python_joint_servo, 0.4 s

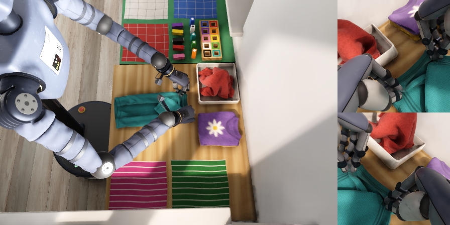R joints 38 25 -63 73 39 -35 28, 586 -59 779, -1 23 -97, 92 38 8, 0, tips 15 43 124, 22 51 126, 4 50 126, -12 48 122, -28 49 109. L joints 25 17 -45 79 19 -45 34, 576 50 779, 3 -22 -97, -97 21 -8, 0, tips 14 -39 125, 20 -50 126, 4 -51 125, -12 -47 122, -28 -49 109. Torso joints 774. Base. Camera 488 -535 1985, 2 37 -93, 100 -3 1
right.servo_j([0.664, 0.433, -1.101, 1.282, 0.679, -0.603, 0.488])
right.gripper.move(0.000)
right.move_thumb(0.015, 0.043, 0.124)
right.move_index(0.022, 0.051, 0.126)
right.move_middle(0.004, 0.050, 0.126)
right.move_ring(-0.012, 0.048, 0.122)
right.move_little(-0.028, 0.049, 0.109)
left.servo_j([0.444, 0.300, -0.787, 1.376, 0.324, -0.782, 0.591])
left.gripper.move(0.000)
left.move_thumb(0.014, -0.039, 0.125)
left.move_index(0.020, -0.050, 0.126)
left.move_middle(0.004, -0.051, 0.125)
left.move_ring(-0.012, -0.047, 0.122)
left.move_little(-0.028, -0.049, 0.109)
torso.move(0.774)
base.move(0.000, 0.000, 0.000)

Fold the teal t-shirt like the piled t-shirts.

right.servo_j([0.663, 0.445, -1.094, 1.315, 0.672, -0.630, 0.502])
right.move_thumb(0.019, 0.075, 0.107)
right.move_index(0.019, 0.031, 0.116)
right.move_middle(0.005, 0.040, 0.120)
right.move_ring(-0.012, 0.047, 0.122)
left.servo_j([0.448, 0.305, -0.786, 1.404, 0.325, -0.821, 0.595])
left.move_thumb(0.019, -0.072, 0.107)
left.move_index(0.019, -0.031, 0.116)
left.move_middle(0.005, -0.042, 0.120)
